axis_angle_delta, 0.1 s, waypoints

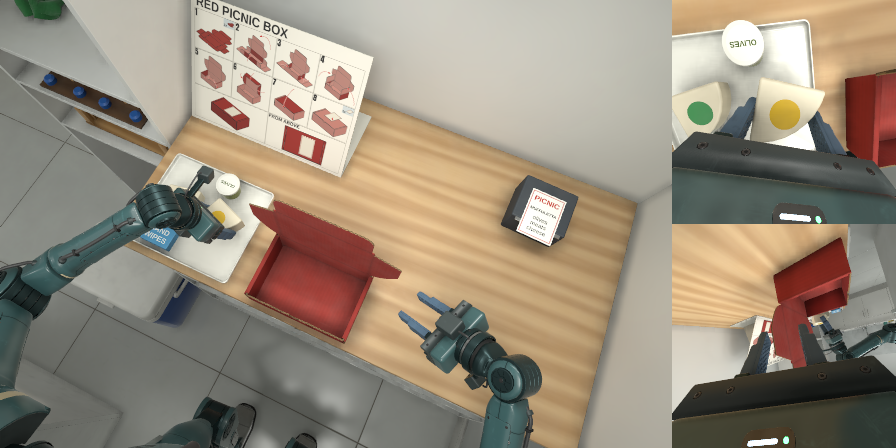R 493 -222 160, 29 76 -58, -93 37 1, 40. L 510 227 75, 29 -11 -95, -36 -93 0, 72. Base. Camera 317 -143 967, 31 14 -94, 41 -91 0

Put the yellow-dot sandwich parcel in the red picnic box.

right position: 0.0 0.0 0.1; rotation: -0.51 -0.26 0.82 0.2
left position: -1.4 -1.7 6.0; rotation: -0.02 -0.43 0.90 0.9; gripper: 7.0
base: 0.0 0.0 0.1
